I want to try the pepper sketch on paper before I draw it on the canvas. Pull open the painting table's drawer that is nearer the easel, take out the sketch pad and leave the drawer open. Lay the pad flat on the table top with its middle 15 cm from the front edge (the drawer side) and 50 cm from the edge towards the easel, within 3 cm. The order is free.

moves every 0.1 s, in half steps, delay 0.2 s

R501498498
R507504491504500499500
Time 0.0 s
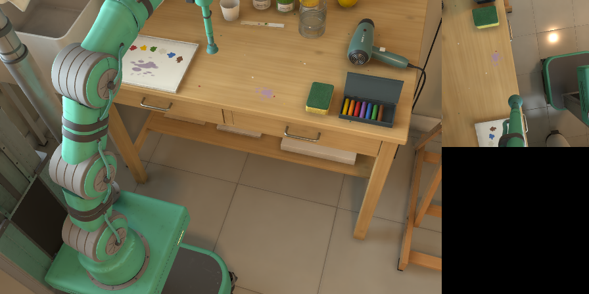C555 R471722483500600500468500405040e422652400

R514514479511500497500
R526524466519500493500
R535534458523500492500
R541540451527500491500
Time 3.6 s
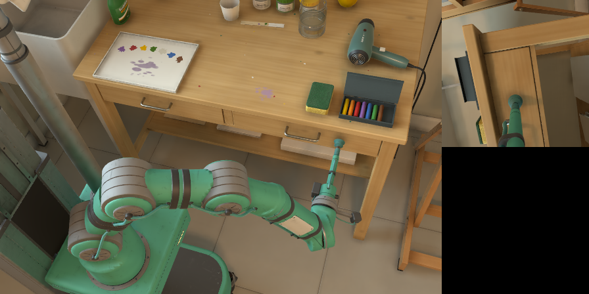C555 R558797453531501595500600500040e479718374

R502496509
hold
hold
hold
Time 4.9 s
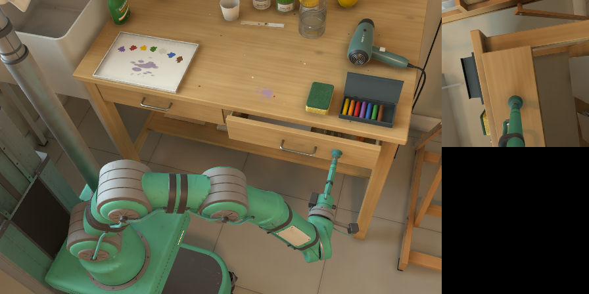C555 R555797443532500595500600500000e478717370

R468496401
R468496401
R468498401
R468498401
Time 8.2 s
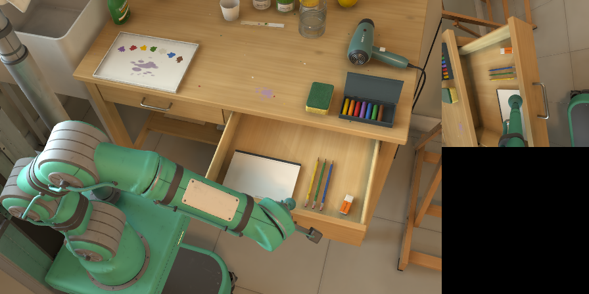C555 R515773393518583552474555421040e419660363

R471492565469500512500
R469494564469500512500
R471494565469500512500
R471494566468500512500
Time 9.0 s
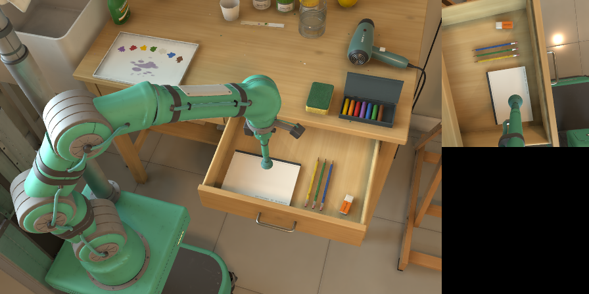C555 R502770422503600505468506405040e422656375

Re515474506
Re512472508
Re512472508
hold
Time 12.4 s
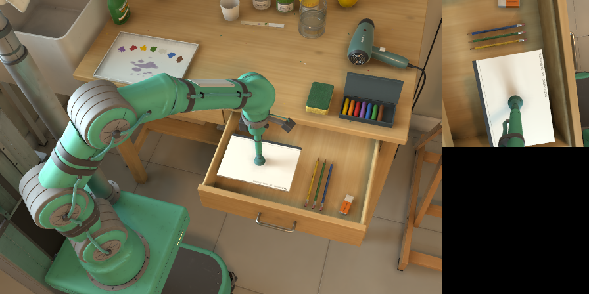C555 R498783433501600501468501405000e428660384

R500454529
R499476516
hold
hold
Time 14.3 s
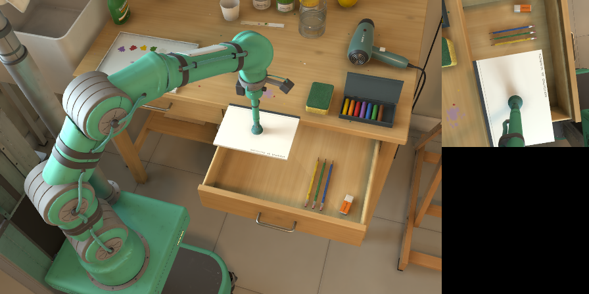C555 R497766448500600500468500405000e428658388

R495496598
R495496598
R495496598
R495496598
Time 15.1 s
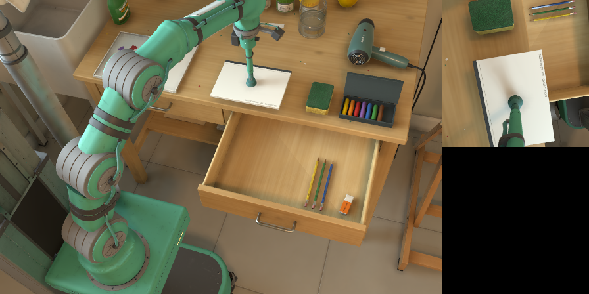C555 R495765491500600499468499405000e439672416

R498536564
R499542541
R500534521
R500524506
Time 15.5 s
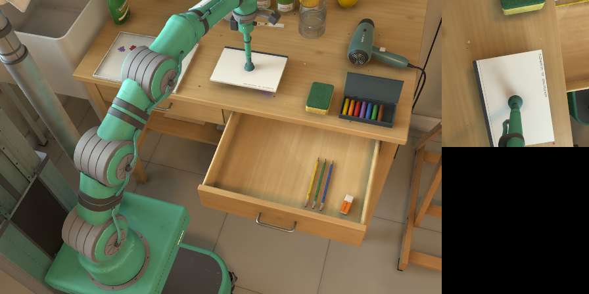C555 R494770510500600499468499405000e443684429

R500512500
hold
hold
R501506498500500500530
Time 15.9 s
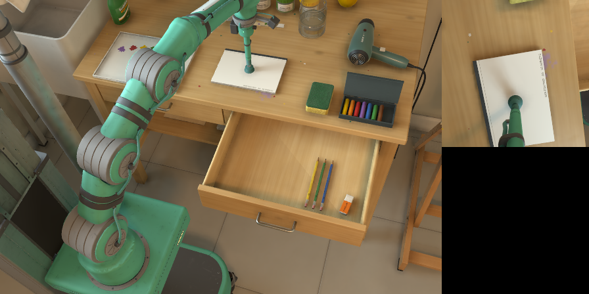C555 R494776513500600500468500405000e443687431

hold
hold
hold
hold
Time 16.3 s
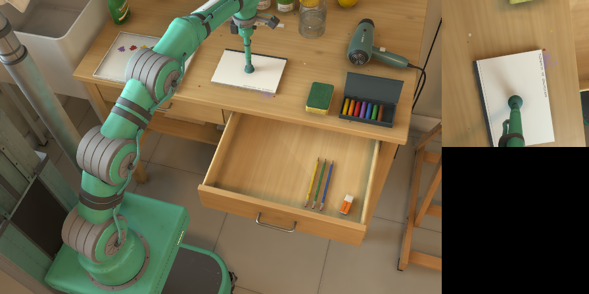C555 R494776513500600501468501405000e443687431

hold
R499492496
R496478493
R493458488
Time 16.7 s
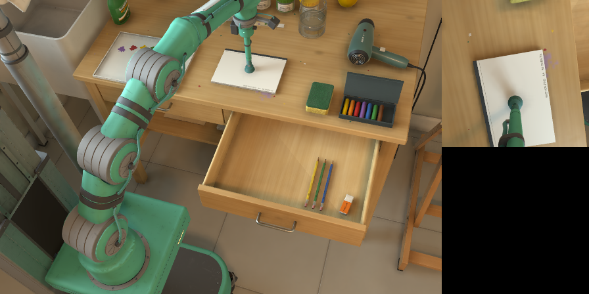C555 R494776513500600501468501405040e443687431

R488434478
R482418468
R475416457
R473426457
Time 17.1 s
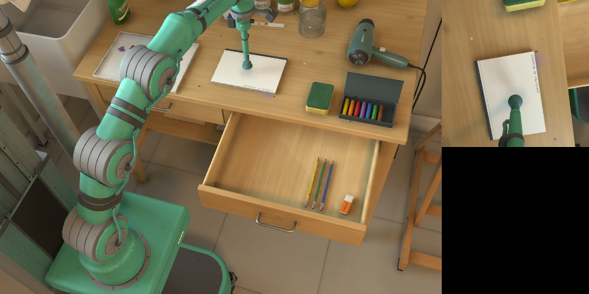C555 R492768510500600501468501405040e441682428

R479442465
R488466478
R495484490
hold
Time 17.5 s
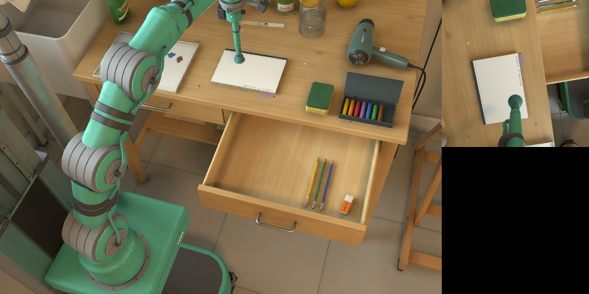C555 R487752502500600501468501405040e436671420

hold
hold
hold
R499496498
hold
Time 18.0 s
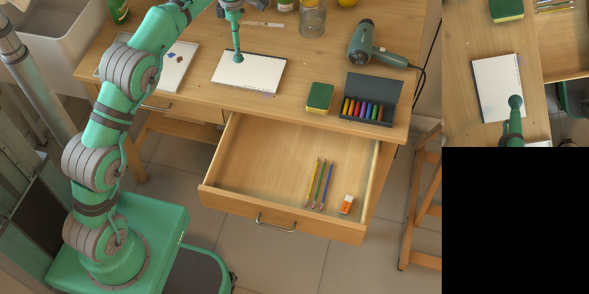C555 R487750501500600500468500405040e435671419

R499496498
hold
hold
hold
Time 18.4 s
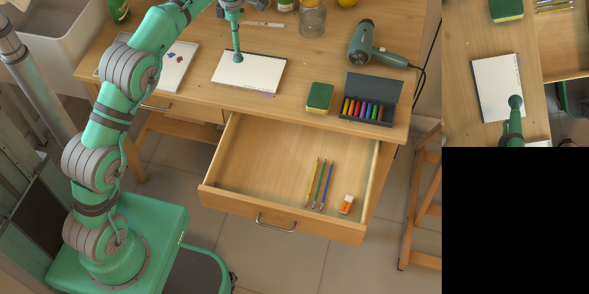C555 R486750501500600500468500405040e435671419

hold
hold
hold
hold
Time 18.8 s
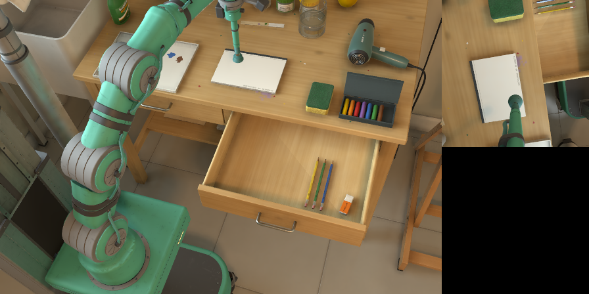C555 R486750501500600500468500405040e435671419

hold
hold
hold
hold
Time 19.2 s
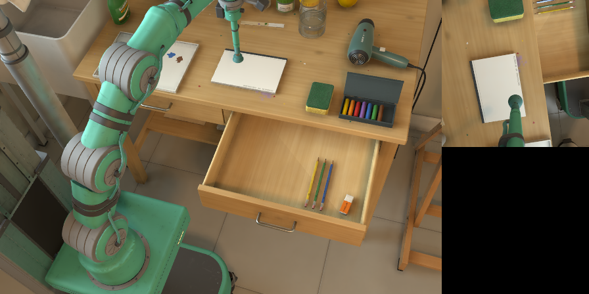C555 R486750501500600500468500405040e435671419

done
